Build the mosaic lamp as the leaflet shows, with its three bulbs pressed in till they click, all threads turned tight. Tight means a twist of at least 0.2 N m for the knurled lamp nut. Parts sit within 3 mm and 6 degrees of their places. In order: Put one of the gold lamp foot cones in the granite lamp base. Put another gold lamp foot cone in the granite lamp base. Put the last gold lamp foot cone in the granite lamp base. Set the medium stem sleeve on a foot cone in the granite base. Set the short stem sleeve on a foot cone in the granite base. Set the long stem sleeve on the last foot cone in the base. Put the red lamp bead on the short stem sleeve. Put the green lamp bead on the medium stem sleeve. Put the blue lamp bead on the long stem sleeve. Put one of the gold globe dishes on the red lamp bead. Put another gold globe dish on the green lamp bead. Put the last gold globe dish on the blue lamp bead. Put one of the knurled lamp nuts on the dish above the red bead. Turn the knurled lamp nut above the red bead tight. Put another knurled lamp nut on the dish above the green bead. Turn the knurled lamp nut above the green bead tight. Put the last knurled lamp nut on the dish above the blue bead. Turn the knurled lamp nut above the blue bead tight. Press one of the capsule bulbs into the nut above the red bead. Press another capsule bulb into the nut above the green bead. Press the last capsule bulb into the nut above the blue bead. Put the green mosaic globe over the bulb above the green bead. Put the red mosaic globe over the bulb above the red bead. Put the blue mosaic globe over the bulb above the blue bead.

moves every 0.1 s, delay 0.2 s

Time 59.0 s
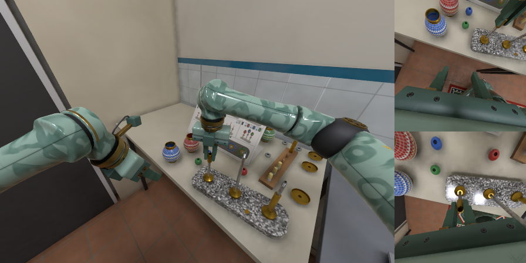C532 R511584336500600500595500470015e576545309 L466578317531587538578500437053e387557271 E492532

R500526499
R500518500
R500512500
R500506499
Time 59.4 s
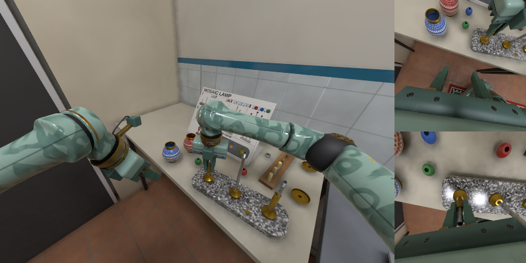C532 R511597336500600500595500470015e577554308 L466578317531587538578500437053e387557271 E492532

hold
hold
R500501499500500500514
hold
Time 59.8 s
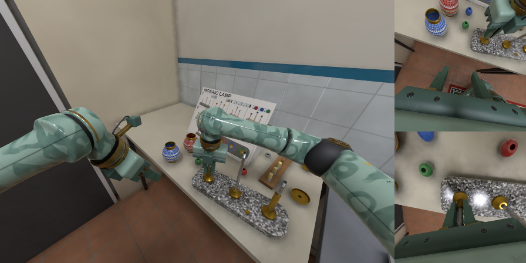C532 R510599336500600500595500470015e577555308 L466578317531587538578500437053e387557272 E492532

hold
hold
hold
hold
R500487500
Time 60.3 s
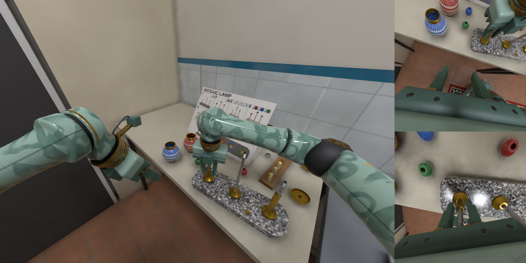C532 R510600336500600500595500470029e577555308 L466578317531587538578500437053e387557271 E492532

R501474500500500500508
R501466500
R502463502
R507456507502500499500
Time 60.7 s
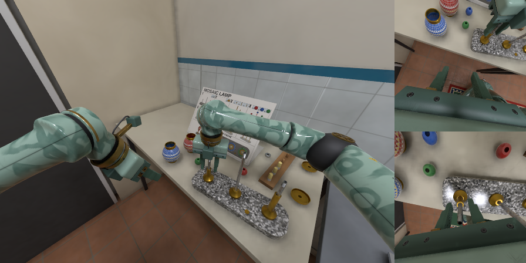C532 R511591336500600501595500470037e577549308 L466578317531587538578500437053e387557272 E492532

R514453512503500499500
R525457519504500499500
R535466524505500498500
R543476526505500498500
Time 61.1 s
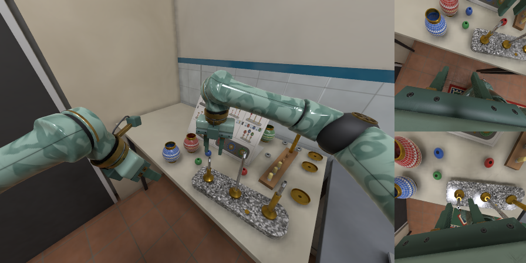C532 R517572342501600505595500470037e579536308 L466578317531587538578500437053e387557272 E492532

R548485526505500498500
R553494523505500498500
R555499520505500498500e529514490
R555503517505500498500
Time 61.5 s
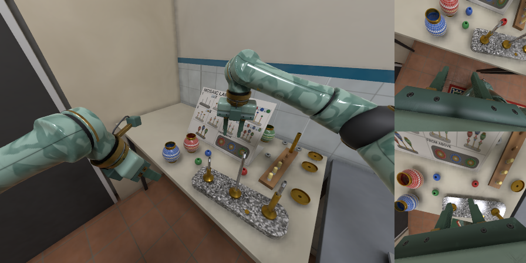C532 R537565352503599512596500470037e590534304 L466578317531587538578500437053e387557271 E492532

R555505515505500498500
R555507513505500498500
R556508512505500498500
R556509511504500498500
